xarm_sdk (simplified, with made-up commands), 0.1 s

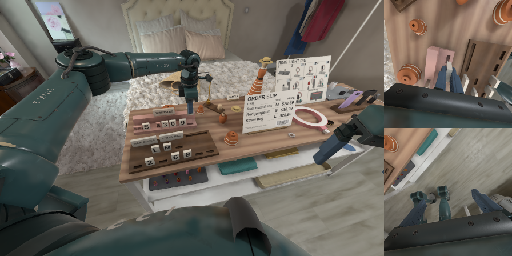R 338 -243 903, 0 0 -100, 0 -100 0, 110. L 584 179 774, 1 0 -100, -89 -45 0, 10. Base. Head 17 44. Camera 108 24 1143, 69 21 -70, 29 -96 0
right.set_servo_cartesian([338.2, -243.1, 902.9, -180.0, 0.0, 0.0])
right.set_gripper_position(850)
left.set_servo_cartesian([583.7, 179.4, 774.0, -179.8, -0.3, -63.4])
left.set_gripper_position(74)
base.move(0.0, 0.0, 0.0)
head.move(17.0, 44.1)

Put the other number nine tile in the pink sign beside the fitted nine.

right.set_servo_cartesian([338.1, -243.1, 902.9, -180.0, 0.0, 0.0])
left.set_servo_cartesian([583.6, 179.3, 770.7, -179.6, -0.3, -63.4])
left.set_gripper_position(0)
base.move(-0.1, 0.0, 0.0)
